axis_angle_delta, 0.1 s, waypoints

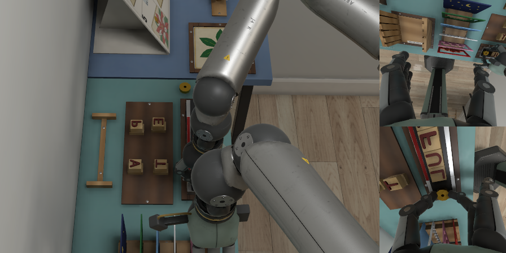R 457 -265 34, 1 0 -100, -98 19 -1, 19, tips 0 -19 144, 23 84 143, 0 18 146, -23 81 144. L 485 -28 251, 0 0 -100, 0 -100 0, 126, tips 0 76 145, 23 -74 147, 0 -74 147, -23 -74 147. Base. Camera 597 361 1214, -9 -54 -84, -99 9 5

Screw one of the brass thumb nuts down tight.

right position: 0.0 0.0 0.0; rotation: 0.00 0.00 -1.00 30.2; gripper: 0.5; thumb: 0.0 2.3 -1.0; index: 0.0 0.4 -0.3; middle: 0.0 -3.4 -1.9; ring: 0.0 -0.1 0.1
left position: 0.0 0.0 0.0; rotation: -0.81 -0.55 -0.18 0.1
base: 0.0 0.0 0.0
